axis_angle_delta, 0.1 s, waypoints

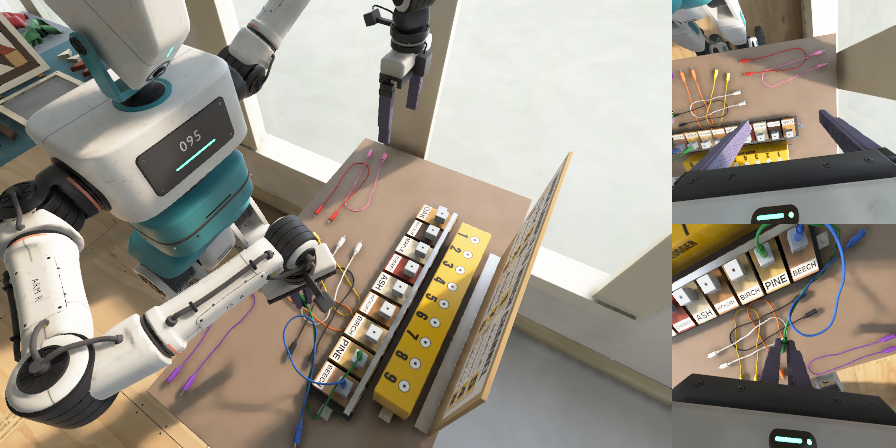R 408 -64 115, -11 6 -99, -51 -86 1, 12. L 406 345 293, 0 0 -100, 0 100 0, 128. Base. Camera 655 -271 788, -35 49 -80, 84 53 -4

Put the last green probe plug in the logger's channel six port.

right position: 6.9 2.9 4.0; rotation: -0.35 -0.79 0.51 22.2; gripper: 0.0
left position: 0.0 0.0 0.0
base: 0.0 0.0 0.0
